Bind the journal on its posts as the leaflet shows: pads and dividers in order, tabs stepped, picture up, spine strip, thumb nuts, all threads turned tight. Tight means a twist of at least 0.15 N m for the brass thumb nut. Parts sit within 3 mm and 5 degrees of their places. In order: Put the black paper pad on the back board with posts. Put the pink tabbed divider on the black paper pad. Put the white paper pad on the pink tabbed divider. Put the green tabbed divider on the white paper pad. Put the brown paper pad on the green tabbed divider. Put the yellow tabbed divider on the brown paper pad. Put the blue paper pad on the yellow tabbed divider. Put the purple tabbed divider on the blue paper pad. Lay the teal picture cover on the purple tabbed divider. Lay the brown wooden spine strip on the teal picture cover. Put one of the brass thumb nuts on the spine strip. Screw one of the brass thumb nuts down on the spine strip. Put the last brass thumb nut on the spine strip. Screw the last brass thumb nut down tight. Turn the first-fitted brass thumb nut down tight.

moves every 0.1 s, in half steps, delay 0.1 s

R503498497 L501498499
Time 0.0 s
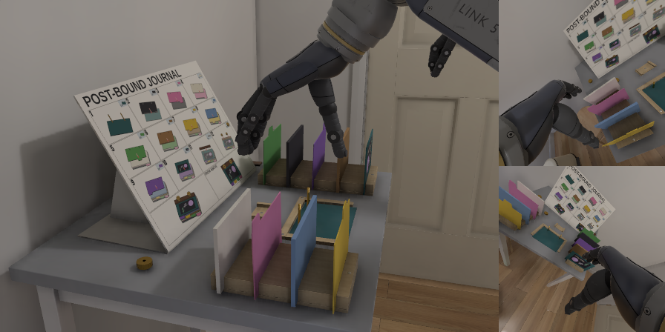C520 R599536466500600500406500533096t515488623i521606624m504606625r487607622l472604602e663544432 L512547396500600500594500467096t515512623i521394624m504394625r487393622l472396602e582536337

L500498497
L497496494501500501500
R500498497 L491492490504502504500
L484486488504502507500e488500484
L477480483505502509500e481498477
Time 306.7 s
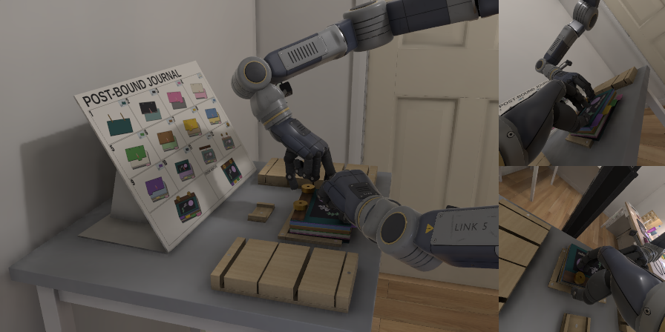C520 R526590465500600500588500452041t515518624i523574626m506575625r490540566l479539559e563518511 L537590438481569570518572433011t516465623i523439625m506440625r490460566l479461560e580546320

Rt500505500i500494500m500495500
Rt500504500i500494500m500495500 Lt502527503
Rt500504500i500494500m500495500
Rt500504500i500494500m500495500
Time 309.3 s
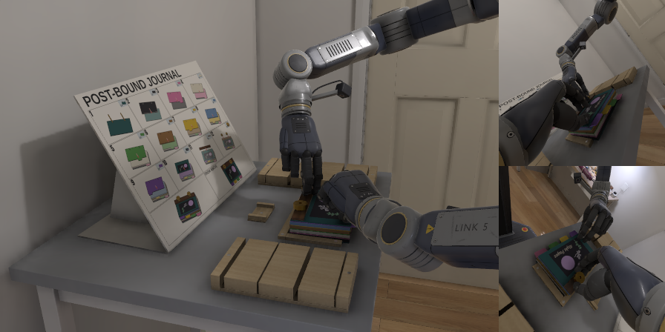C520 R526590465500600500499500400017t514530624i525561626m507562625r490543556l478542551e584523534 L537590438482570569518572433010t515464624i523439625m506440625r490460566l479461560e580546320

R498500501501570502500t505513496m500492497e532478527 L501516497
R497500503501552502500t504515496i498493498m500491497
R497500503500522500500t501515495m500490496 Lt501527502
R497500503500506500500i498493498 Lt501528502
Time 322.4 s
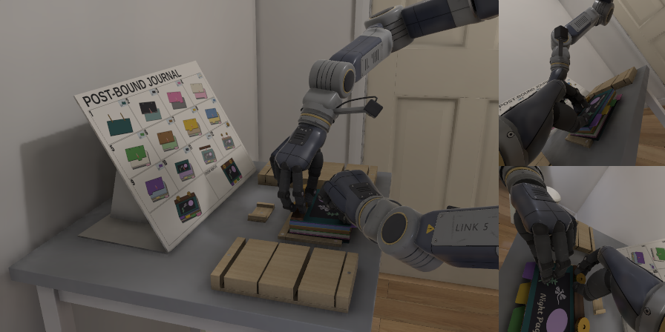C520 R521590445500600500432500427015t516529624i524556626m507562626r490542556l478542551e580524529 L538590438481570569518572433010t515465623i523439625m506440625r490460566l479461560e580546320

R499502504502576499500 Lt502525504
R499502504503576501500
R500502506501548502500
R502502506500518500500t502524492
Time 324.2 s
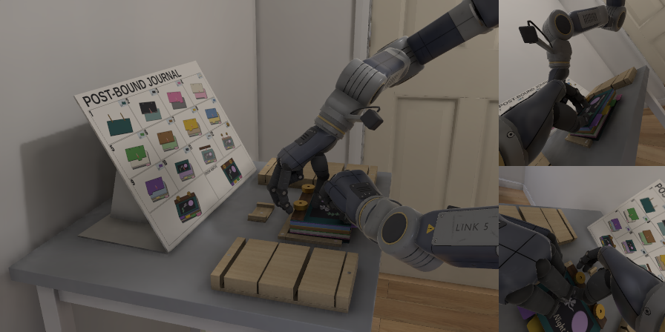C520 R520590446500600500403500477042t516519624i525575625m507575625r490541559l479539554e583539522 L538590438482570569518572433011t515465623i523439625m506440625r490460566l479461560e580546320

R502498499500494500500i498499500r500500504l501500503
R502500499500460500500i499495501l501500502e497468524 Lt499527503
R502502499500428500500r500500502
R501500502500422500500r500500502l500500502
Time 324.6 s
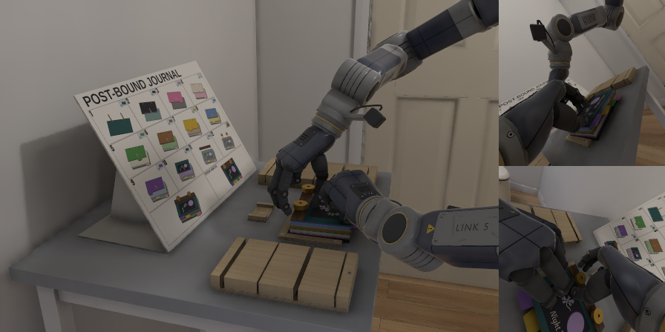C520 R520591446500600501410501457042t515519624i523577625m507575625r490541564l479539558e583537524 L538590438482569570518572433011t515465623i523439625m506440625r490460566l479461560e580546320

R501498502499428498500
R504500499497432499500i502497500r500499501
R507500496497432499500t497503500i503498500m500499500
R508500493497430499500t492509499i504495499m500497499r500500499l500501499
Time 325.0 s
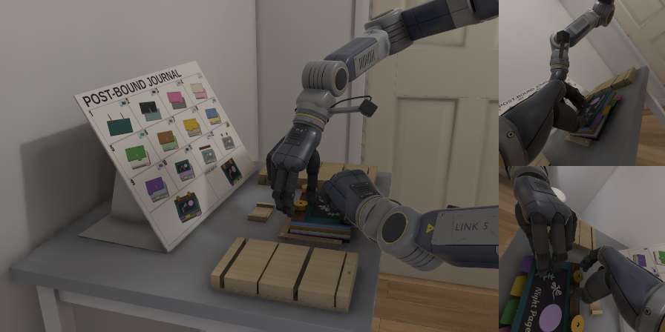C520 R519590447500600501443501418045t526518624i519580626m506575625r490540566l478539559e579524529 L538590438482570570518572433011t515465624i523439625m506440625r490460566l479461560e580546320

R512500492499422498500t488515498i505491499m500493499r500500497l501500497
R516498491499408498500t484520496i506488498m500491497l501501497
R521498487497418497500m501492498r500500497e467510456
R529502486496452493500t488507498i507489499m501495499r500500497l501500498
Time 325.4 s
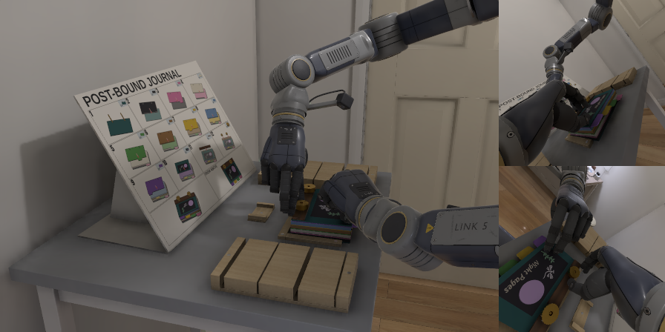C520 R516590447497600501491500400025t523534622i516577625m505570623r490540563l479540557e575526524 L538590438482570570519572433011t517466624i523439625m506440625r490460566l479461560e580546319

R534504495500478494500t495482503i507500501m501507502r500500502l500499503 Lt495526503
Rt500481503r500500502l500499503 Lt494526503
Rt501483503i501505501r500500502l500500502
Rt500495501r500500502l500500501
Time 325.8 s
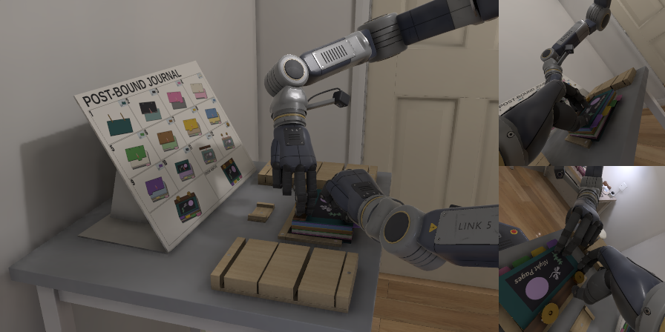C520 R521590446499600500505500400041t515518624i523574625m506574625r490540564l479539558e573526521 L539590438482570569518572433011t515466624i523439625m506440625r490460566l479461560e580545320

Rt500502500l500500501
R498504501
R498504501t499504499 Lt496526502
hold
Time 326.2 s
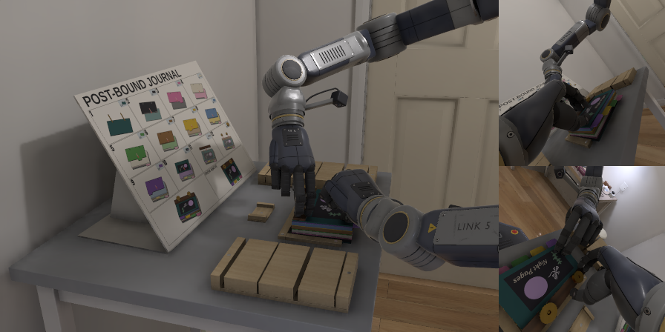C520 R520590446500600500506500400044t516516625i524575625m506575625r490540566l479539559e572526521 L538590438482570570518572433011t516466625i523439625m506440625r490460566l479461560e580545320

Rt499503500
Lt496525501
Rt500499500
R503502501i500501500
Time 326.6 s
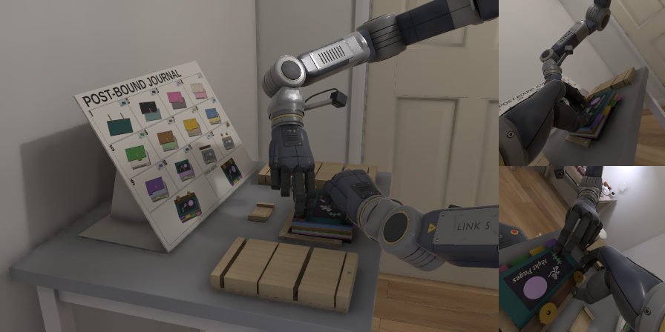C520 R520590446500600500506500400041t515519624i524574625m506575625r490540566l479539559e572526521 L538590438482570569519572433011t516466624i523439625m506440625r490460566l479461560e580545320

R505502503t500503500i500497500m501497500
R506502500t500504500i500495500m500496500
R504502501t501505500m500496500
Rt501505500i500495500m500496500
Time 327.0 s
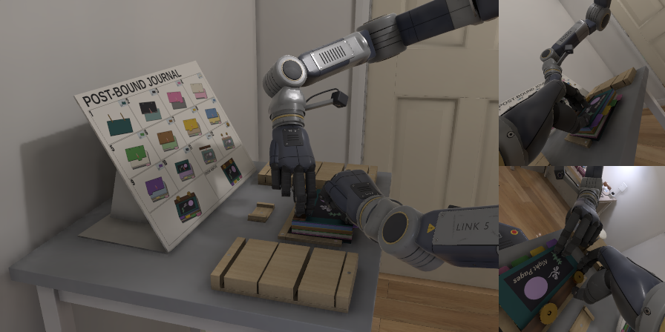C520 R520590446500600500506500400037t513520624i524572625m506572625r490540566l479539559e573526521 L538590438482570569519572433012t516466623i523439625m506440625r490460566l479461560e580546320

Ri500495500m500496500
Rt502505500i500495500m500496500 Lt495524503
Rt502506500i500494500m500496500
Ri500494500m500496501
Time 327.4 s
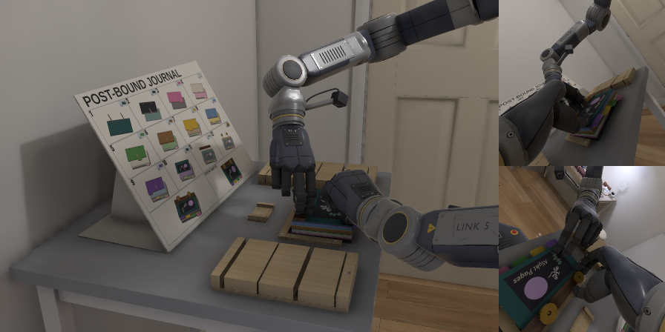C520 R520590446500600499506499400031t513522625i524569626m506567625r490540566l479539559e573526521 L538590438482570569518572433012t516466623i523439625m506440625r490460566l479461560e580546320

Rt502507500i500493500m500496501
Rt502507500i500493500m500495500 Lt495523503
Rt503508499i499492499m500494499
Rt503508499i499496499m500494499 Lt495522503
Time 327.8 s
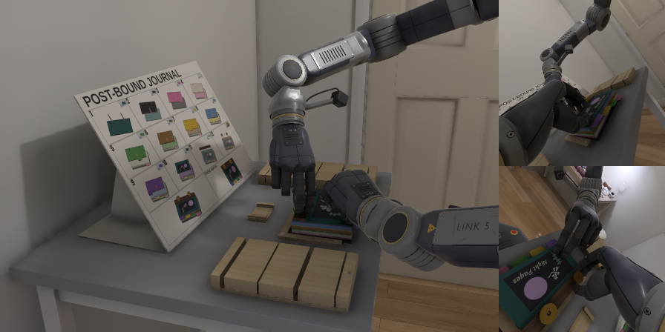C520 R520590446500600499506499400021t512527625i525564627m506562626r490540566l479539559e573526521 L538590438482570569518572433011t516466623i523439625m506440625r490460566l479461560e580546320

Ri499494498m500498499
Rt503516496i498490497m500495497r500500498l500501498 Lt495521504
Rt504524492i498486495m499491495r500500497l501500497
Rt504527491i497485495m499489495r500500497l501501497
R503504501500502500500t504526491r500500497l501501497
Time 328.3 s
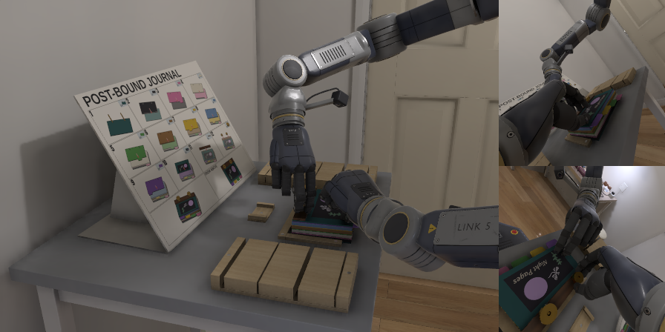C520 R520590446500600500506500400017t513529625i525562626m506560625r490540563l479539557e573526521 L538590437482570569518572433010t516464624i523439625m506440625r490460566l479461560e580545320

R503504501500526500500i497485495r500500497
R503504501500554500500r500500497l500500498 Lt495523502
R503506503502566499500e525484536
R501506504502570499500t508525491r500501497l500500498
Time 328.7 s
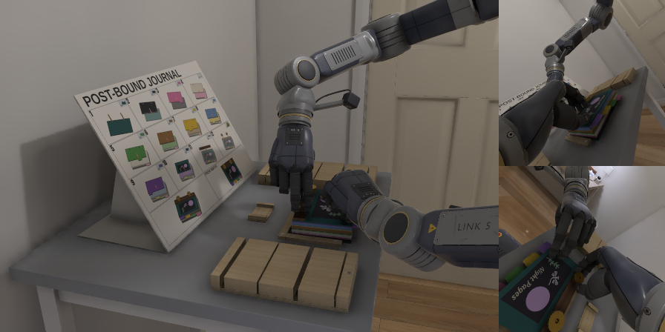C520 R520590446500600500479500402015t509530624i525561626m506559625r490540560l479540554e576526524 L538590438482570569518572433010t515464625i523439625m506440625r490460566l479461560e580545320

R503506503500568500500e516484522 Lt495524501
R503506501500564500500t512524491r500501498l500501498e521514512
R503504501500544500500t515524492m500489495r500501498
R503504501500520500500
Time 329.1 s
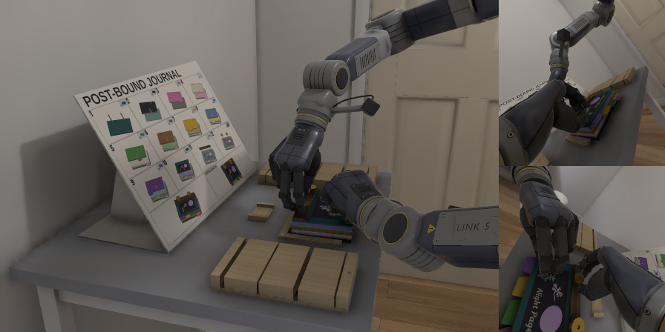C520 R520590446500600500437500422013t506531623i525559625m506559625r490541557l478541552e580524529 L538590438482570569518572433011t515465623i523439625m506440625r490460566l479461560e580546320

hold
Rt516524491r499502499l500501499
Rt514521493i497489496m499491496r499501500 Lt496523503
Rt506509498i499495498m500496498r500500501
Rt500499500i500501500m500501500r501499500l500499501
Rt500498500i500502500m500502500
Rt501497500i500503500m500503500
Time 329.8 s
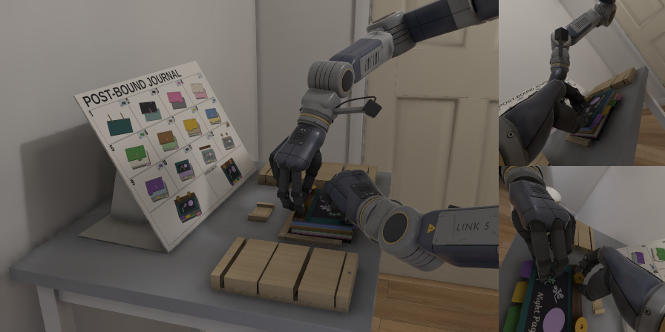C520 R520590446500600499434500425015t506530623i525560625m506560625r490542556l478542551e580525529 L538590438482570569518572433011t515466623i523439625m506440625r490460566l479461560e580546320

Rt501497500i500505500m500504500
Rt505490500i501513500m500511500r499500503l501500501 Lt496523504
Rt508486501i499518500m500512500r499499504l501497503
Rt510487501i500517500r500499507l501498505
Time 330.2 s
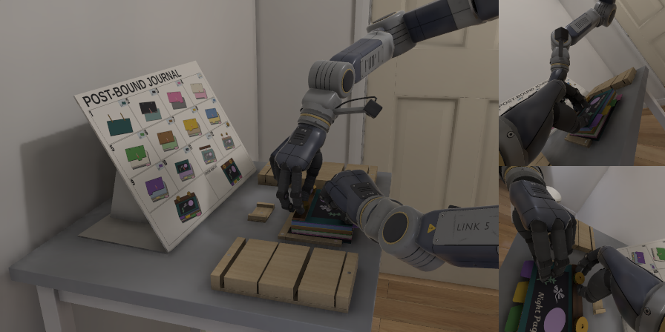C520 R520590446500600500434500425025t507526623i525565625m506566625r490542557l478541552e580525529 L538590438482570569518572433011t515465623i523439625m506440625r490460566l479461560e580546320

Rt509491501i498511500
R501502502500498500500t506495500r500500504
R503502501500478500500t504498500i499499500l500500502
R503502501500452500500i500494501r500500502
